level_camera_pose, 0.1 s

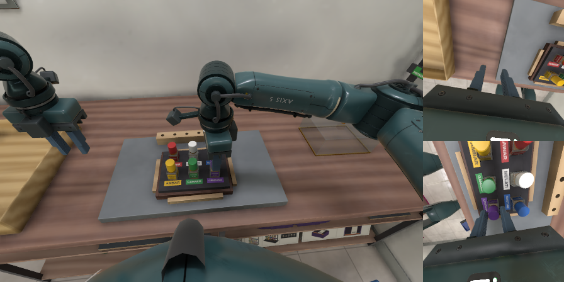R 8 365 293, 0 100 0, -16 0 99, 29. L -317 316 289, 0 100 1, 100 0 5, 34. Base. Camera 476, 0 71 70, 100 0 0
R502591323500600500484500599029 L421579322500600501600500505034 B500500500

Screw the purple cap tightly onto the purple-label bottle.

R502591323500600500448500585029
